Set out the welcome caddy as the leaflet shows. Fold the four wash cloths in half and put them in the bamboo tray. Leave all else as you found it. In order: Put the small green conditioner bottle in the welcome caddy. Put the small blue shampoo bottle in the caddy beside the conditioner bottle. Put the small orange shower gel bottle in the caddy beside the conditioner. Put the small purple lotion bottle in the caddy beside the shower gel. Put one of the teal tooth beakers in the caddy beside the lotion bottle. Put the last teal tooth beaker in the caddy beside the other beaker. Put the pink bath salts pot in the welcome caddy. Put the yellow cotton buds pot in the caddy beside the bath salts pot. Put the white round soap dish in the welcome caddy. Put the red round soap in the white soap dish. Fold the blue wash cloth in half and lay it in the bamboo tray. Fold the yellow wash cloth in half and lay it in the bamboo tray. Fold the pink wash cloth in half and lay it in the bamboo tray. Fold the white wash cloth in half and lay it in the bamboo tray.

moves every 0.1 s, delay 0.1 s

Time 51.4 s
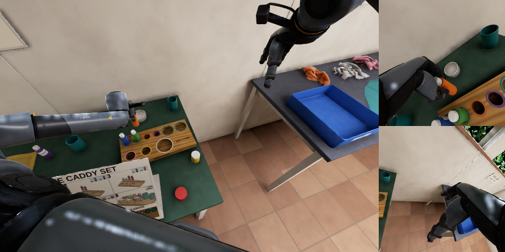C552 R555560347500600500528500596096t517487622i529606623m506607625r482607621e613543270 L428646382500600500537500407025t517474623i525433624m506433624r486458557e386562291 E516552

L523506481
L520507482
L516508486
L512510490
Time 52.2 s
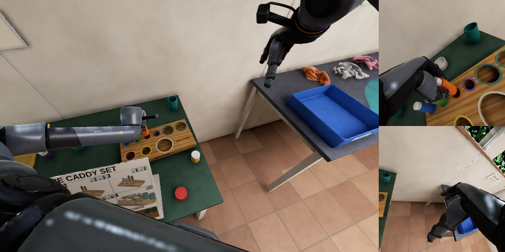C552 R555560347500600500528500596096t517487622i529606623m506607625r482607621e613543270 L441654371500600500537500407025t517474623i525433624m506433624r486458557e388569291 E516552

L500507500t500490498
hold
hold
hold
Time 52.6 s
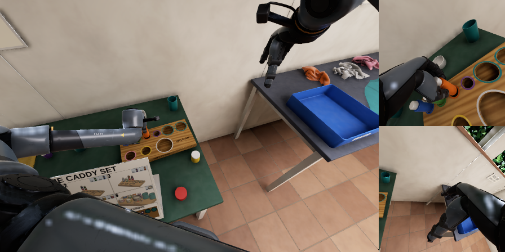C552 R555560347500600500528500596096t517487622i529606623m506607625r482607621e613543270 L441656371501600500537500407025t516474623i525433624m506433624r486458557e389570292 E516552

L500502498
L500504497
L500504498
L499503499
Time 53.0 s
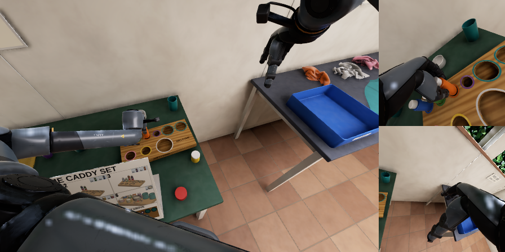C552 R555560347500600500528500596096t517487622i529606623m506607625r482607621e613543270 L441657371500600500537500407025t516474623i525433624m506433624r486458557e389571291 E516552

L499504499
L500505500
L501506500
L501506500
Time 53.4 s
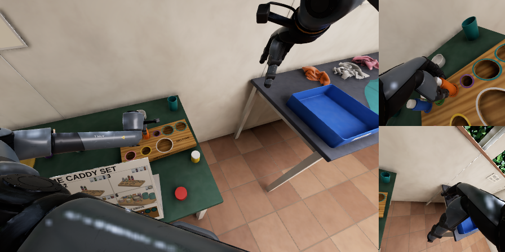C552 R555560347500600500528500596096t517487622i529606623m506607625r482607621e613543270 L441660371501600500537500407025t516474623i525433624m506433624r486458557e389573291 E516552

L500507500
L499507500
L500505499
hold
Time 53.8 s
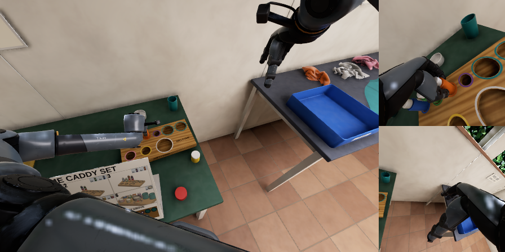C552 R555560347500600500528500596096t517487622i529606623m506607625r482607621e613543270 L441662371500600500537500407025t516474623i525433624m506433624r486458557e390574291 E516552

L500501500
hold
hold
hold
Lt500495499i500502500m500503499
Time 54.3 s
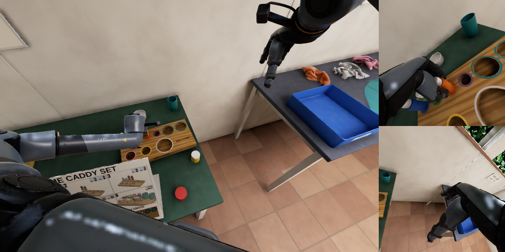C552 R555560347500600500528500596096t517487622i529606623m506607625r482607621e613543270 L441663371500600500537500407025t516474623i525433624m506433624r486458557e390575291 E516552

Lt500501500i500501500m500501500
Li500499500m500499500
Lt500501500i500498500m500498500
Lt500501500i500497500m500497500
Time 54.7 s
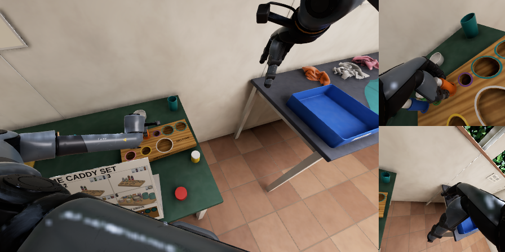C552 R555560347500600500528500596096t517487622i529606623m506607625r482607621e613543270 L441663371500600500537500407028t516476624i525432624m506431625r486458557e390575291 E516552

Lt500503500i500497500m500497500
Lt500508500i501492500m500492500r500501504
Lt501508500i501492500m500492500r500501505
Lr500501505
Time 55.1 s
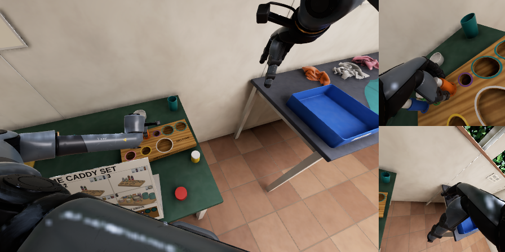C552 R555560347500600500528500596096t517487622i529606623m506607625r482607621e613543270 L441663371500600500537500407039t516481624i526426624m506425625r487458559e390575291 E516552

Li500497500m500497500r500501505
Lr500501505
Lt500501500
hold
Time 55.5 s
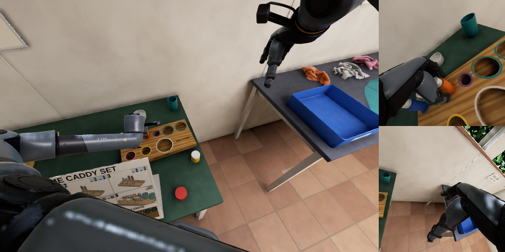C552 R555560347500600500528500596096t517487622i529606623m506607625r482607621e613543270 L441663371500600500537500407047t517485624i526421624m506421625r487460566e390575291 E516552

hold
L500491499
L500482500t500501500i500499500
L500473500
L500467500m500499500
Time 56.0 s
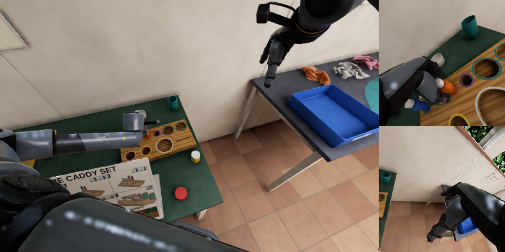C552 R555560347500600500528500596096t517487622i529606623m506607625r482607621e613543270 L441659371501600500537500407048t517485624i526421624m506421625r487460567e389572291 E516552

L500465500
L500467500e495477500
L500472500e496479500
L501478500e497485499
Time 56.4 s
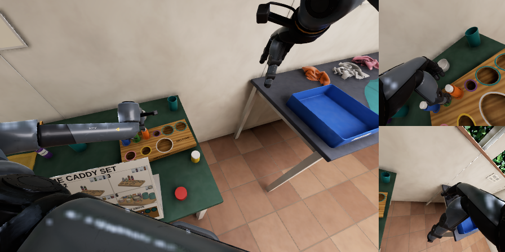C552 R555560347500600500528500596096t517487622i529606623m506607625r482607621e613543270 L441644371501600500537500407049t517486624i527421624m506420625r487460567e386561290 E516552

L500488500e499492500
L500496500
hold
hold
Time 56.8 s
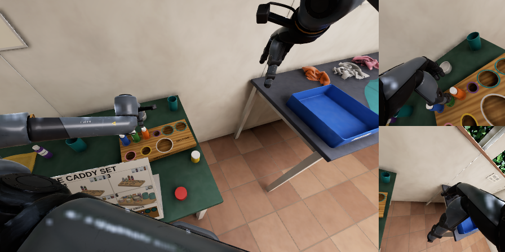C552 R555560347500600500528500596096t517487622i529606623m506607625r482607621e613543270 L441639371501600500537500407049t517486624i527421624m506420625r487460567e385559290 E516552

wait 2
B500500505
B500500520
R499500500 L499500499 B500500539
L497500499 B500500552
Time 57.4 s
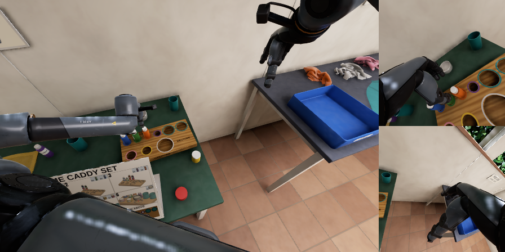C552 R555560347500600500528500596096t517487622i529606623m506607625r482607621e613543270 L441639371500600500537500407049t517486624i527421624m506420625r487460567e385559290 E516552

B500500553
B500500542
B500500523
hold
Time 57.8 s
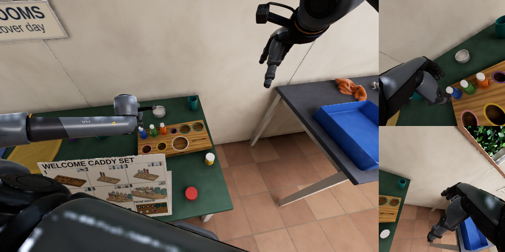C552 R555560347500600500528500596096t517487622i529606623m506607625r482607621e614543270 L441639370501600500537500407049t517486624i527421624m506420625r487460567e386559290 E516552

R506500499 L505499500
hold
R500500500
hold
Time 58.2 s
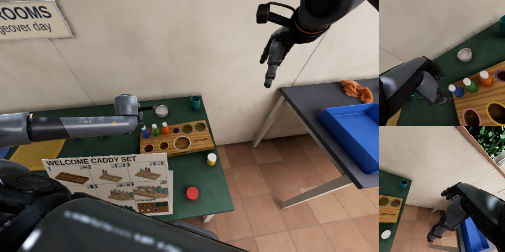C552 R555560347500600500528500596096t517487622i529606623m506607625r482607621e613543270 L440639371500600500537500407049t517486624i527421624m506420625r487460567e385559290 E516552

hold
hold
hold
L500499500
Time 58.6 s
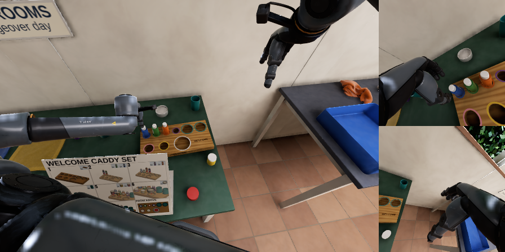C552 R555560347500600500528500596096t517487622i529606623m506607625r482607621e614543270 L441639371501600500537500407049t517486624i527421624m506420625r487460567e386559290 E516552

L495500500
L488500500
L481500501
L477500501500499500500
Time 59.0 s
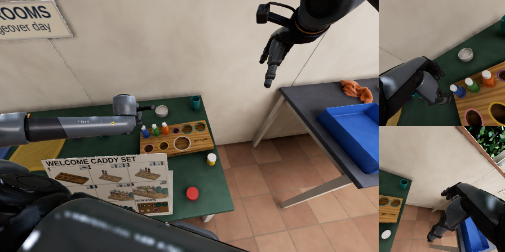C552 R555560347500600500528500596096t517487622i529606623m506607625r482607621e613543270 L437639371501600500537500407049t517486624i527421624m506420625r487460567e384556288 E516552

L472500501
L467500501500499500500
L462500502500499500500
L459500502500499500500t500501500i500499500
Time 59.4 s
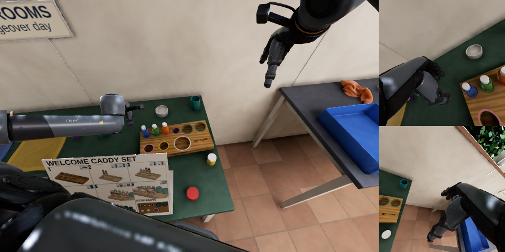C552 R555560347500600500528500596096t517487622i529606623m506607625r482607621e613543270 L427639371500600500538500407049t517486624i527421624m506420625r487460567e382551285 E516552

L456500502500499500500
L456500502500499500500
L456500502500498500500
L457500502
